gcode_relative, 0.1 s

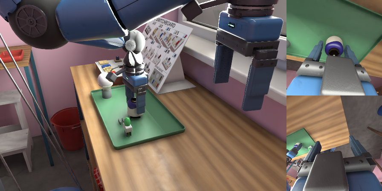R 570 -295 279, 0 0 -100, 0 -100 0, 94. L 438 78 50, 0 1 -100, 32 -95 -1, 72. Base. Camera 356 -625 457, 14 87 -46, 99 -17 -2

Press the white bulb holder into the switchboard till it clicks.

T2 G91 G1 X-0.4 Y0.0 Z-0.6
